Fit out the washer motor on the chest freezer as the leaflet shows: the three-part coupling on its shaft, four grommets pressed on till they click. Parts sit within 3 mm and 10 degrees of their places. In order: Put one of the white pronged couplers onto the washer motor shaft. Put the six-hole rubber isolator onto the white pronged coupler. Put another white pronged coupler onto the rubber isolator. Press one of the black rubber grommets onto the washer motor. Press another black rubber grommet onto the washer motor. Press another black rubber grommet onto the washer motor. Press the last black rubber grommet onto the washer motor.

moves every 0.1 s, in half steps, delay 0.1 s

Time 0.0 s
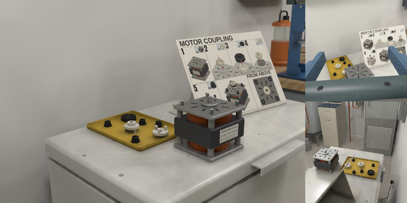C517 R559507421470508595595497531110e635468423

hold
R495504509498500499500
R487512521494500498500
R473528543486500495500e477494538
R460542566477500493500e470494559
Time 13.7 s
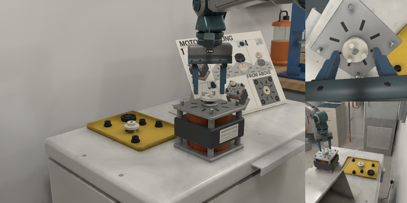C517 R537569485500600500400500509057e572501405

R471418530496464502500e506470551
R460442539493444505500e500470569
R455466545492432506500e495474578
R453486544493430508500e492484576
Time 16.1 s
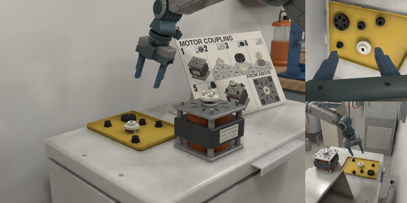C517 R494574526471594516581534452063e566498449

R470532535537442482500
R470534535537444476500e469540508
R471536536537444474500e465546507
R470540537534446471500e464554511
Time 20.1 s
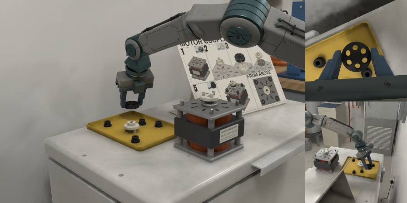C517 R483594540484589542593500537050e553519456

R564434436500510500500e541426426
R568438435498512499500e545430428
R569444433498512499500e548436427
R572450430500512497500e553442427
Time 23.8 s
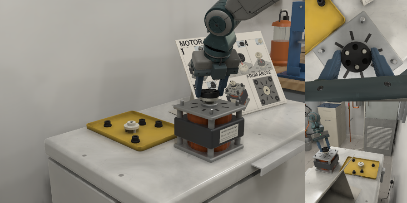C517 R537572485494589544599500513051e599481405

hold
hold
hold
R500498500500500500511
hold
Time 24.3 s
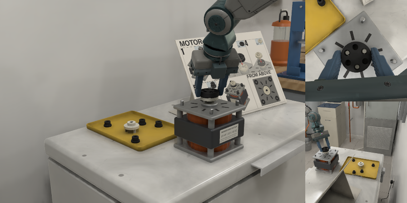C517 R537572485495590544599499513051e599481405

hold
hold
R500492500
R500478500
R486464509
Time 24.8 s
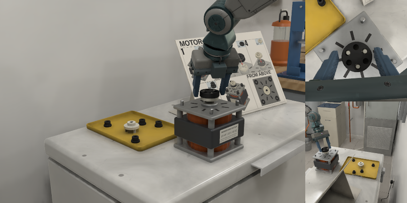C517 R537571485495590544599499513062e599481405

R461454527
R432462544496496499500e450508542
R413482554489490498500e429516563
R406502556481484497494e417524579
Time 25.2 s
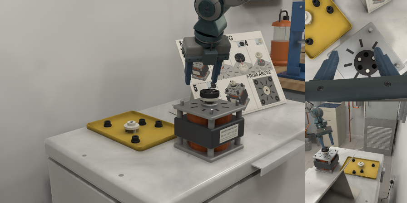C517 R530563490494590543599499515062e596481410

R404516554477482496500e414532589
R406526553474480496493e413542594
R407534551473478495500e413554596
R411542550474478493494e414568601
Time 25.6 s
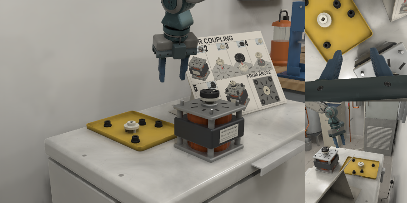C517 R513565499494595531597499524049e578488426

R412548548475478492500e419582605
R418558545475478492500e425594607
R422568543477480493500
R436576537481484494500
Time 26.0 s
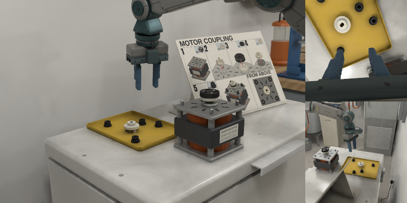C517 R493575510496599511591499540043e562503447

R452580527488490495500
R471568515493494496500
R485550505
R495528503
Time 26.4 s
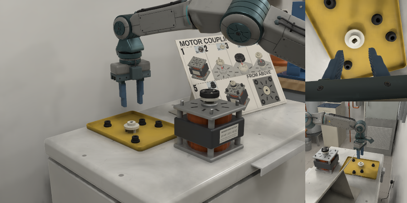C517 R483590516500600501588499548043e553522463

hold
hold
hold
R500512500
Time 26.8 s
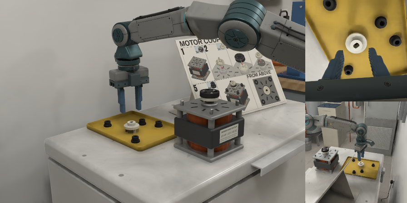C517 R482593517500600500588500548043e552524464

R500528500
R500546500
R500550500
R500542500e491518495
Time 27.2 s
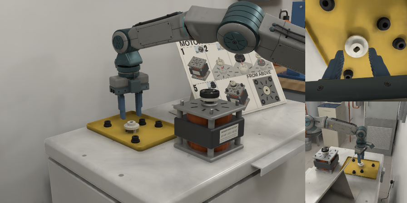C517 R482598516500600500588500548043e552526464

R500528500e494514495
R500512500e497506497
hold
hold
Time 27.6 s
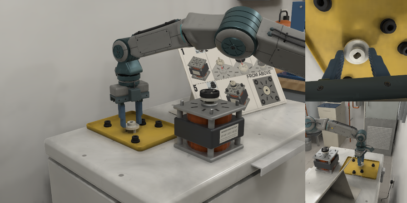C517 R482605516500600500588500548043e550528463

R500500500500500500474
hold
hold
hold
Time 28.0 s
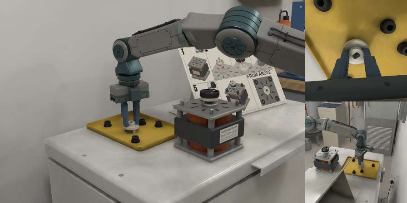C517 R482605516500600500588500548024e550528463

hold
R502500501499500502490
hold
R500500500500500500500
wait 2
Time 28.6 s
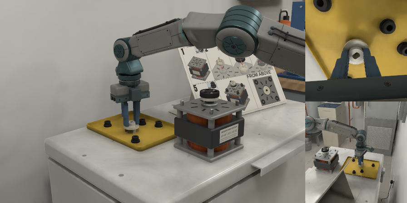C517 R482605517500600500588500548024e551528463

R502484501
R503466500
R514438493500508500500
R524422484500518500500
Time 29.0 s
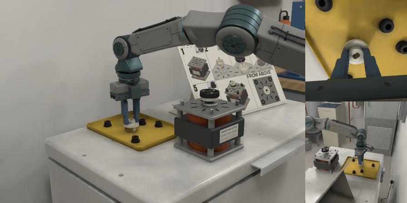C517 R482603516500600500588500548024e551527463

R531422480500540500500e520442459
R534438479500560500500
R533454481500572500500
R531460482500574500500
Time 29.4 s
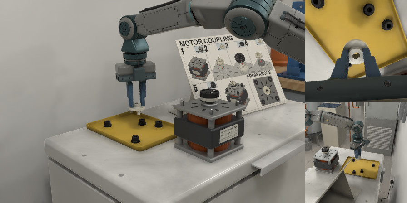C517 R488588513500600500597500524024e555516456

R533464481500572500500
R531468482500572500500e512474460
R531468482500574500500e510478458
R530470481500574500500e510482461
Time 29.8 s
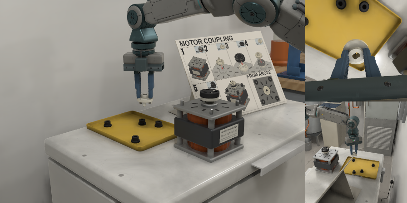C517 R493581510500600500598500480024e558508449

R529472483500574500500
R530476484501574498500
R530476484501574498500
R531476482500572500500e510488464
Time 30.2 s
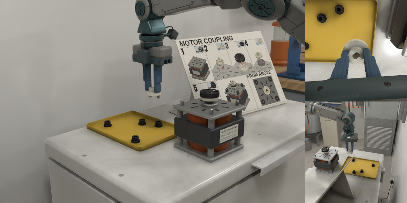C517 R500574506500600501570501429024e560505442

R531476482500572500500e509490463
R530478481500574500500e508492464
R529480483500574500500e511490467
R531480482500574500500e509494465
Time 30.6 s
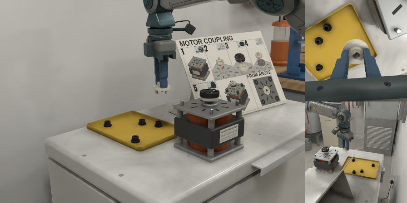C517 R506570502500600501526501404024e562502434

R531480482500572500500
R533480481500572500500
R533482481500574500500
R536482481500574500500e507500461
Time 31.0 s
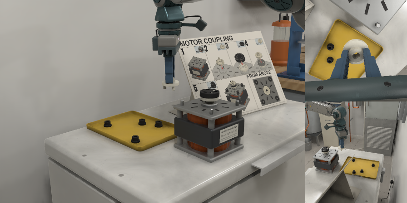C517 R511566499501600501482501402024e565500427

R535482478501574498500e506504460
R537482476501574498500e506504460
R540482476500574500500e510502461
R542484476500572500500e509504460
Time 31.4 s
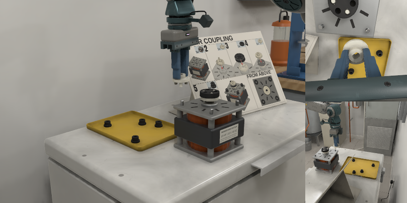C517 R519562494501600501430501428024e567500419

R546486474500572500500e510508455
R549488471500570500500
R555496468500558500500
R555506468498542499500
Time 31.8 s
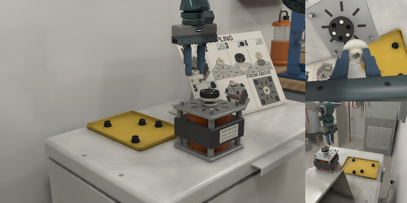C517 R529559489501600500404501471024e569501410

R540516476498522499500
R521522489
R507516498
hold
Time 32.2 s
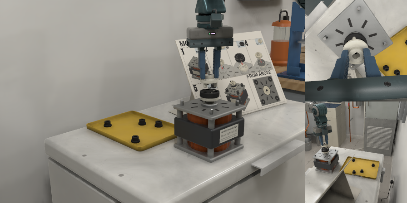C517 R536561484501600500400501490024e572501404

hold
R500500500
R499504502
R500506503500498500500
R500508503e494508498
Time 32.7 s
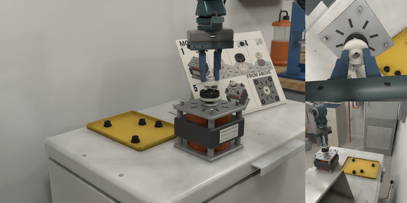C517 R537562484501600500401501490024e572502404

R502510501
R500512500
R500510500
R500510500
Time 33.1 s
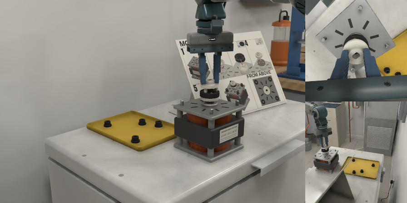C517 R537564485501600500401501489024e571503404

R500510500
R500510500
R502510501
R502510501
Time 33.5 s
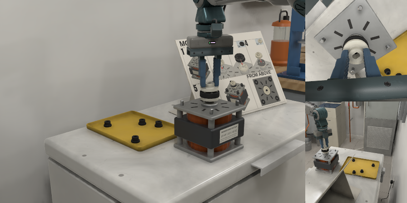C517 R537566485501600500401501489024e571503403

R500510500
R500514500
R500500500500500500500
hold
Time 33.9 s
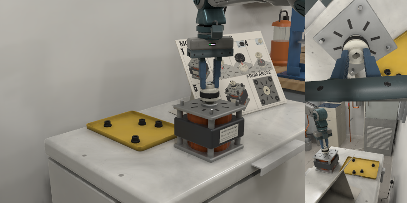C517 R537567485501600500401501489024e570503403

hold
hold
hold
hold
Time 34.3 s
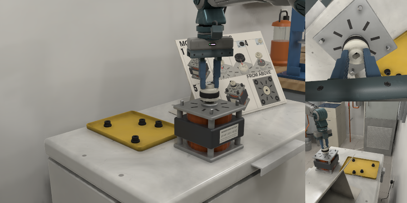C517 R537567485500600500401500489024e571503403

R502500501501500498512
hold
hold
hold
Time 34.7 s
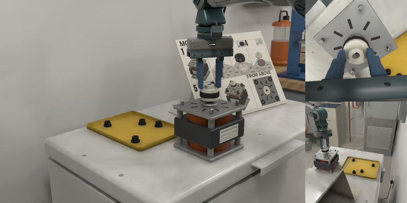C517 R537567485501600500401501489036e571504403

R500496500
R500484500
R496472505
R476468524500496500500
R455472545497488500500e473498558
